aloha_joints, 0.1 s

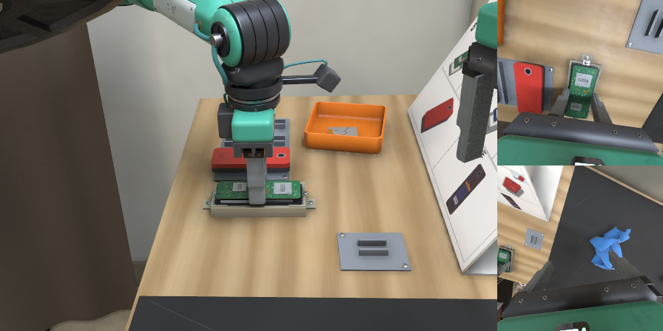R joints -30 127 28 96 121 -80 21, 561 -451 213, 0 0 -100, 0 -100 0, 110. L joints 88 6 -92 93 -93 89 -125, 516 -95 32, 1 1 -100, -52 -85 -2, 42. Torso joints 514. Camera 213 -684 452, 38 77 -51, 88 -47 -5
[1.534, 0.105, -1.604, 1.618, -1.621, 1.546, -2.177, 0.38, -0.522, 2.212, 0.483, 1.670, 2.107, -1.399, 0.369, 1.00, 0.514]

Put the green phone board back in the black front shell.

[1.531, 0.107, -1.607, 1.620, -1.625, 1.543, -2.177, 0.29, -0.522, 2.212, 0.483, 1.670, 2.107, -1.399, 0.369, 1.00, 0.514]
